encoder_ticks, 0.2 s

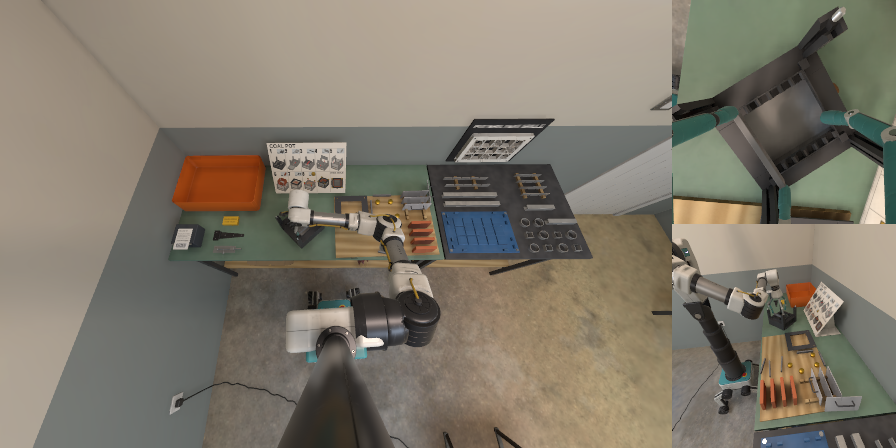R joints 56 8 -80 97 51 -92 103, 510 141 900, 11 9 -99, 94 -35 7, 113, tips 0 -66 199, 47 27 200, -58 35 199. Torso joints 475. Base. Camera 36 -7 1976, 39 -2 -92, -7 -100 0
2688,2142,1134,3154,2629,1007,3224,113,0,-66,199,47,27,200,-58,35,199,475,0,0,2048

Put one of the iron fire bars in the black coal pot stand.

2676,2141,1125,3141,2617,1023,3216,91,0,-55,200,42,24,200,-43,21,199,475,0,0,2048
